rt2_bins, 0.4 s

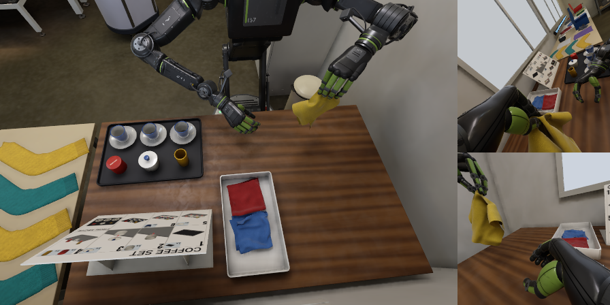R 469 -67 112, 4 81 -59, 96 14 25, 36, tips 15 21 124, 21 72 126, 4 72 125, -12 73 122, -28 76 110. L 521 112 319, 17 -23 -96, -58 76 -29, 0, tips 14 -38 125, 20 -50 125, 4 -47 126, -12 -47 121, -28 -49 109. Base. Camera 944 -220 802, -44 5 -90, 9 100 1

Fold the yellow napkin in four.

0 126 126 124 135 124 130 159 128 128 128 128 128 128 128 128 128 128 128 128 128 128 128 128 123 124 135 134 79 255 128 128 128 128 128 128 128 128 128 128 128 128 128 128 128 128 128 128
